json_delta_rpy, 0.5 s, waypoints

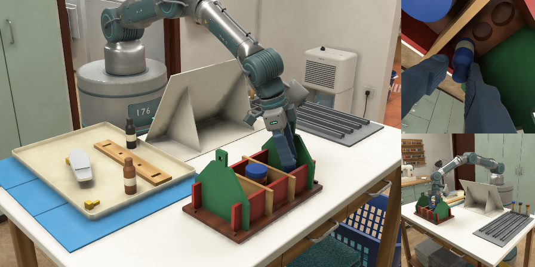R 838 7 967, 25 21 -94, -57 82 3, 28. Base. Camera 1523 -845 1513, -71 57 -41, 63 78 -1

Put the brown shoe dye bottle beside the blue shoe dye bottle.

{"arm": {"position": {"x": -15.0, "y": -15.7, "z": 41.2}, "rotation": {"roll": -0.6, "pitch": 0.1, "yaw": -3.5}, "grip": 0.37}}
